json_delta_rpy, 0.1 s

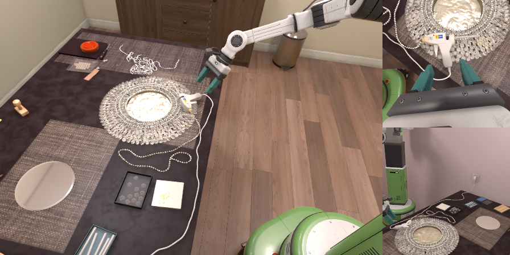R 719 211 800, 0 59 -81, 99 12 9, 64. Camera -20 673 1496, 58 -32 -75, -44 -90 4

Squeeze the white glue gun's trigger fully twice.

{"arm": {"position": {"x": -1.8, "y": 4.9, "z": -4.4}, "rotation": {"roll": 0.0, "pitch": 0.0, "yaw": -0.5}}}
